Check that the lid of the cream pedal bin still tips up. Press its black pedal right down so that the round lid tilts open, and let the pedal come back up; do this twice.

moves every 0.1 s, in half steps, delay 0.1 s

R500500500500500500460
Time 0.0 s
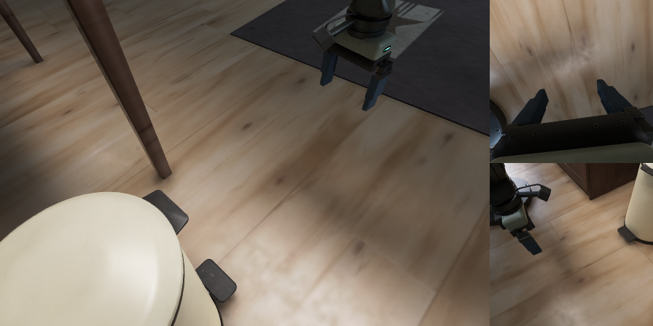C550 R543599372495600500437496577094e563527360

R492504494499504502460
R481512485497512505460
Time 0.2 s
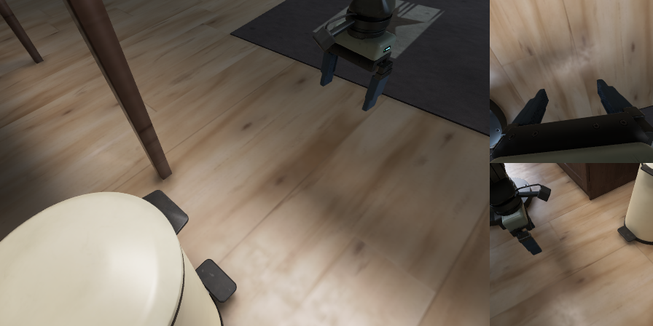C550 R543599372495600500437496578094e563527360

R471520475495518507460
R462526467494524508460
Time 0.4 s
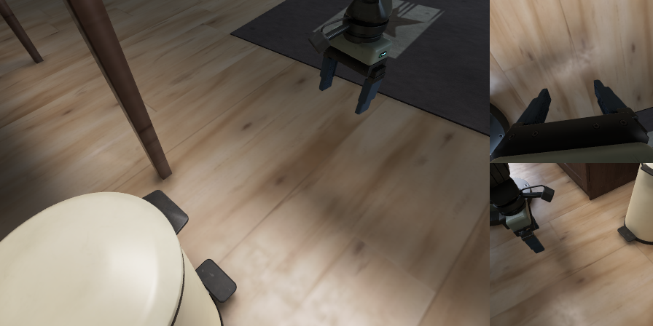C550 R541600370493600499442496581079e562528359

R455530460492528512460
R450532456489530512460
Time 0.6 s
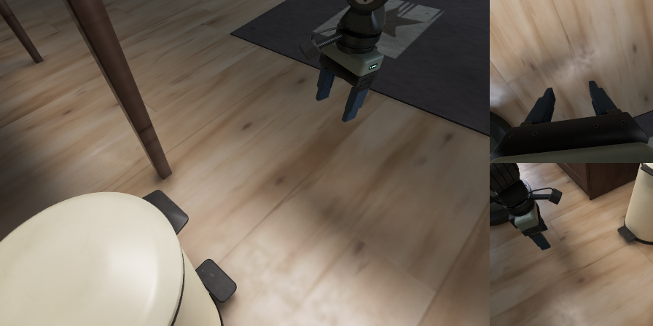C550 R535604365488599497452497588056e559533356

R448534455489532512460
R448534455488532511460
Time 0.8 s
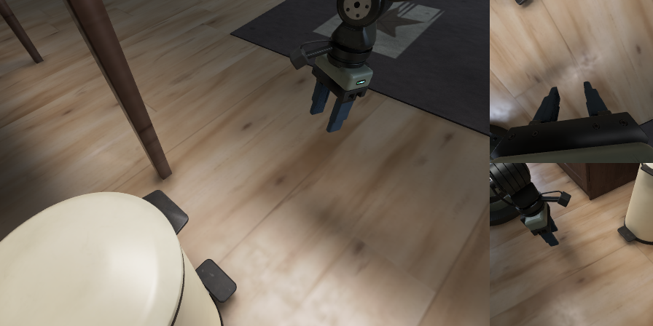C550 R529608360483598495464498593038e556537352

R448534455486530510462
R448534455484530509500
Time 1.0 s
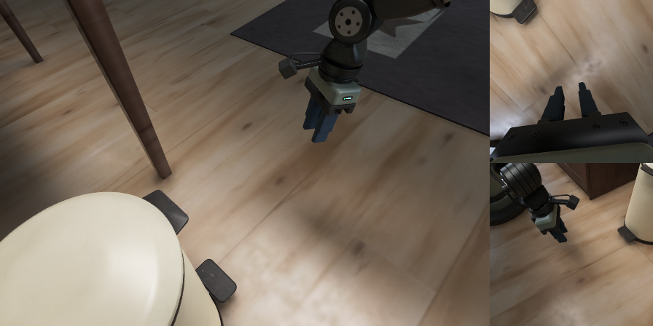C550 R523612354478597492475502597020e553541350

R449534453483530508500
R448534455483530508500
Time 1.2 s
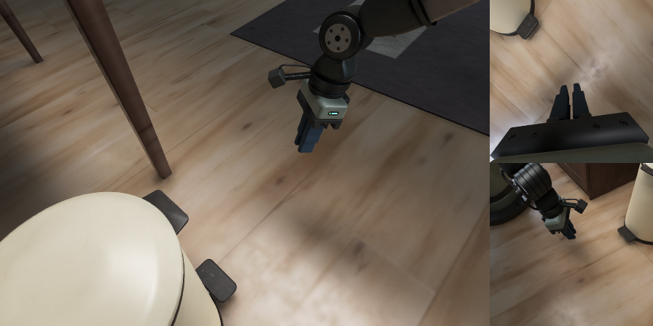C550 R519615351476596490484506598007e551543348

R448534452481530506500
R447534454479528505500
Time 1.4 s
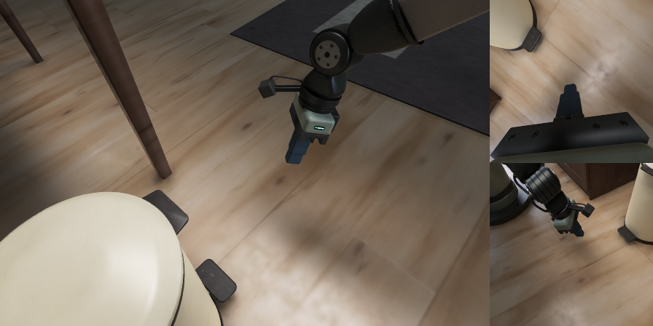C550 R513619345472595486495513599000e548547345

R443536452479526503500
R441540448477528501500
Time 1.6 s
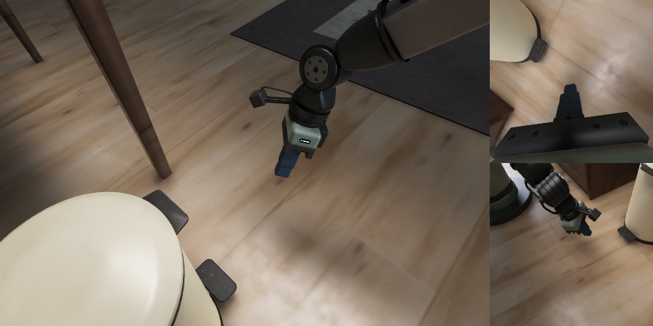C550 R505624339468593481508523597000e541554342

R441544445476526500500
R434548438475522498500
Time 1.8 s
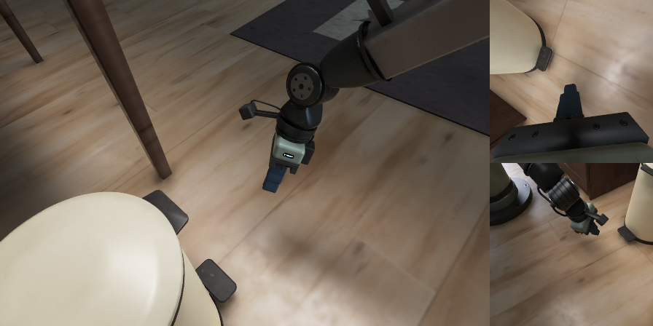C550 R499629333466591476518531593000e536560339

R431548438481516496500
R429548437482510498500
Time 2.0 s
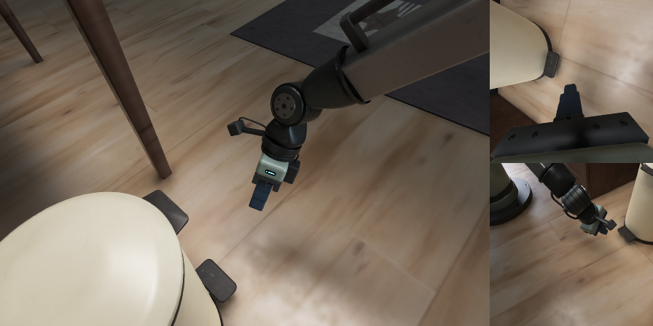C550 R493633327466590472523537590000e533563338

R437544443487504498500
R442542446489500498500
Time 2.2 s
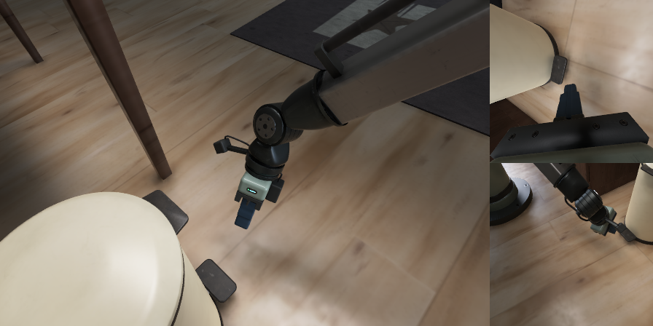C550 R486638320466588468526542587000e525569334

R455534460
R465524469496498499500
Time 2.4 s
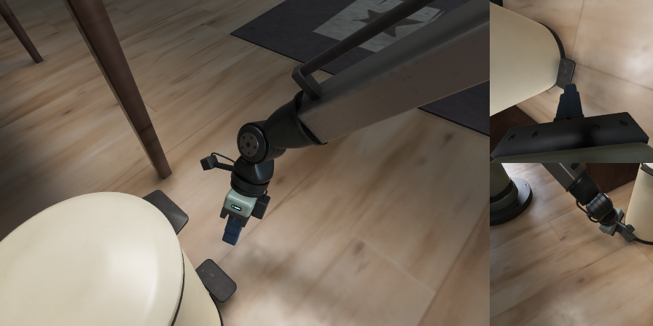C550 R479643314467587465527545585000e516577329

R479514481
R490506490
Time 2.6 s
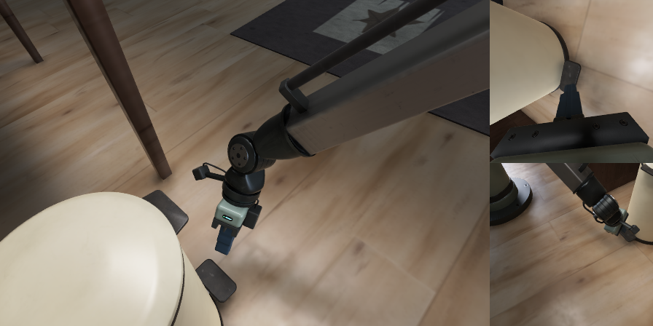C550 R476645312467587463526546585000e513579327

hold
R500500500
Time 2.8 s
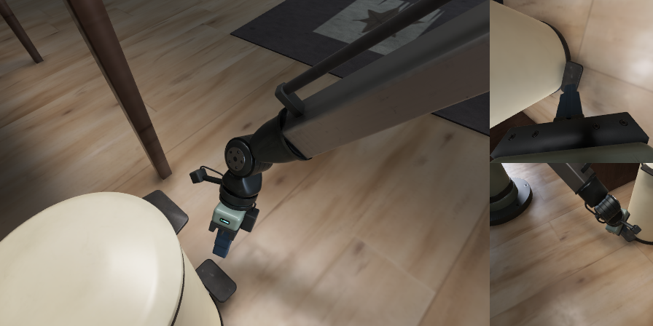C550 R476645311467587463526546585000e513579327

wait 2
R489506498
R480514494
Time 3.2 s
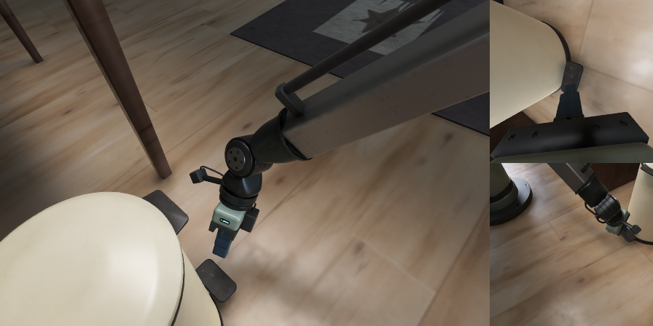C550 R475645311467587463526546585000e512579327

R472520491
R469526489502502501500
